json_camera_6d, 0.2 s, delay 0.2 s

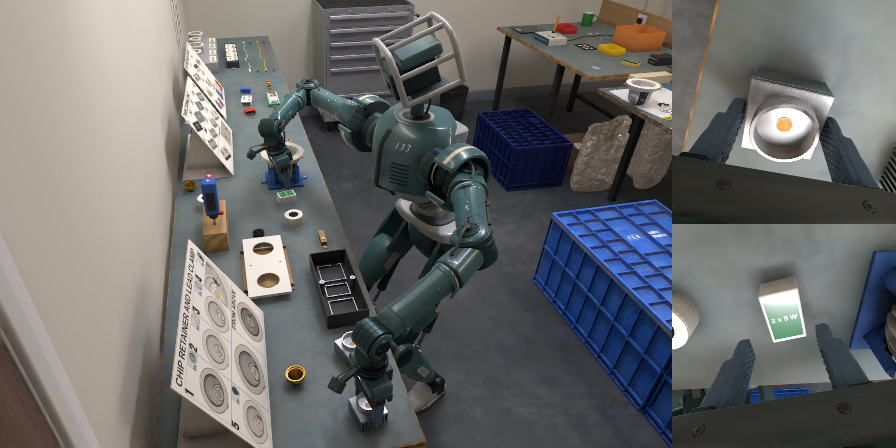R -176 -147 1760, 17 77 62, -40 -52 76, 56. L 69 386 1083, 0 82 57, -40 -52 75, 67. Base. Camera 971, 0 -82 -57
{"right": {"position": [-0.176, -0.147, 1.760], "rotation": [-0.903, 0.369, -0.219, -0.397, -0.521, 0.756], "gripper": 0.056}, "left": {"position": [0.069, 0.386, 1.083], "rotation": [-0.918, 0.231, -0.323, -0.397, -0.524, 0.753], "gripper": 0.067}, "base": [0.000, 0.000, 0.000]}

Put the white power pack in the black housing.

{"right": {"position": [-0.176, -0.143, 1.763], "rotation": [-0.899, 0.387, -0.204, -0.397, -0.522, 0.755], "gripper": 0.056}, "left": {"position": [0.069, 0.386, 1.083], "rotation": [-0.918, 0.232, -0.323, -0.398, -0.524, 0.753], "gripper": 0.053}, "base": [0.000, 0.000, 0.000]}
